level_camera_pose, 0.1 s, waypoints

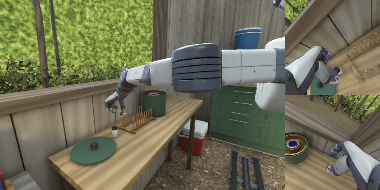R 258 76 1093, -15 97 -21, -82 -1 57, 38, tips 15 21 125, 24 73 126, 6 73 125, -10 41 66, -21 39 60. L -128 259 638, 1 100 0, 82 0 -58, 23, tips 16 -21 106, 17 -73 108, 7 -44 75, -10 -40 66, -21 -39 59. Base. Camera 362, 0 24 97, 100 0 0
R565519523485597479418499557038t500500500i500500500m500500500r500500500l500500500 L468565410501600500582500442023t500500500i500500500m500500500r500500500l500500500 B500500500

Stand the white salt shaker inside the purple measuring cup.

R565519523484597480418498557038m500500501 L464573404500600500582500443023t500501500l500500499
